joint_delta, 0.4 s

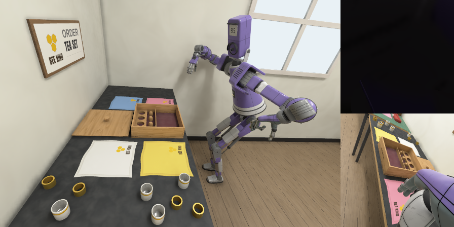R joints 40 87 13 127 114 -76 -17, 364 -261 283, 0 0 -100, 53 85 0, 96, tips 15 -12 123, 21 106 124, 4 106 125, -13 107 122. L joints -39 54 93 84 113 -115 -90, 129 579 203, 0 0 -100, -50 87 0, 78, tips 15 0 125, 24 -93 125, 6 -93 125, -10 -40 66. Torso joints 409. Base. Camera 674 1220 648, -8 -87 -49, -99 4 10

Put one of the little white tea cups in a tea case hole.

R500501500500500501500500t500500500i500500500m500500500r500500500 L500500500499500500500501t500500500i500500500m501500500r500500500 B511521485
